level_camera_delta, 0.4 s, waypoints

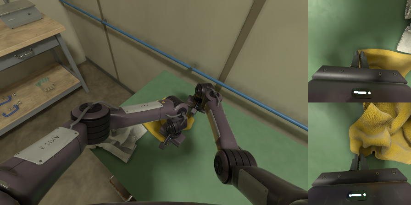R 216 724 479, -7 100 4, -90 -8 42, 6. L 73 722 308, -6 100 5, -76 -8 64, 4. Base. Head 0 52. Camera 1558, 0 79 61, 100 0 0

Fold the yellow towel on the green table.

R499437502504515504494 L494438502504504505496 B500500500
